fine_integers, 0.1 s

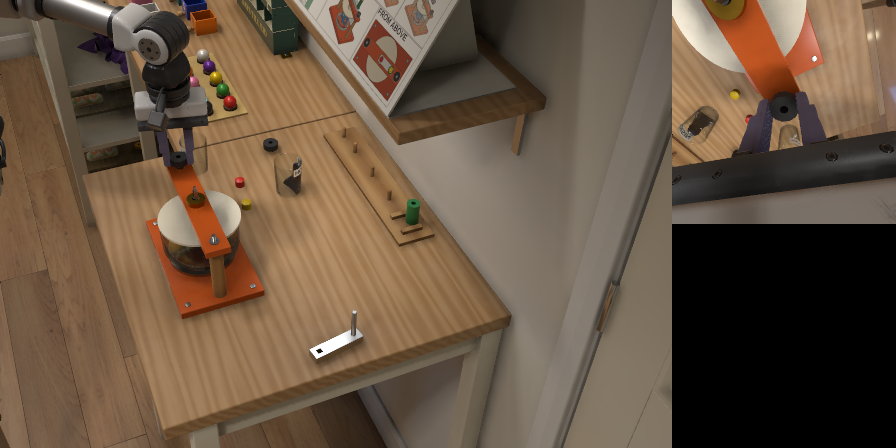R 565 103 151, 0 0 -100, -97 23 0, 27. Base. Camera 344 -1037 1028, 30 68 -67, 92 -40 2
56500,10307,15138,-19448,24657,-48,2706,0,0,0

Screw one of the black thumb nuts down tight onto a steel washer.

56528,10309,15152,-12909,28636,-51,1808,11,14,3
